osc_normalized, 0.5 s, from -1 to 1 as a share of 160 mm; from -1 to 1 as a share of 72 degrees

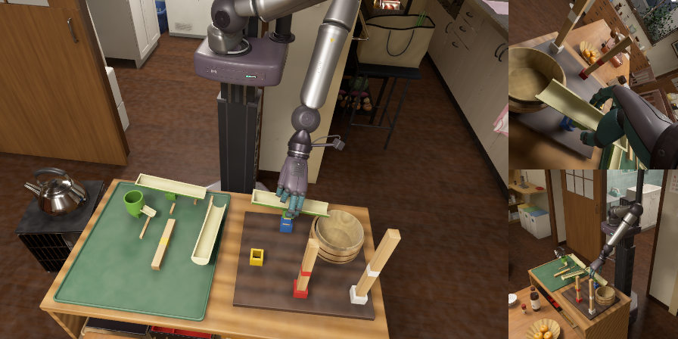R 460 268 139, 2 -14 -99, 99 11 1, 58, tips 15 10 124, 24 83 125, 6 83 125, -10 40 64, -22 40 57. Base. Camera 1071 246 853, -71 -10 -70, -18 98 4

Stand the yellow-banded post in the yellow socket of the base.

[0.057, -0.171, 0.266, 0.000, 0.000, 0.068, -0.22, 0.000, 0.000, 0.000, 0.000, 0.000, 0.000, 0.000, 0.000, 0.000, 0.000, -0.003, 0.007, -0.004, -0.006, 0.016, 0.000, 0.000, 0.000]
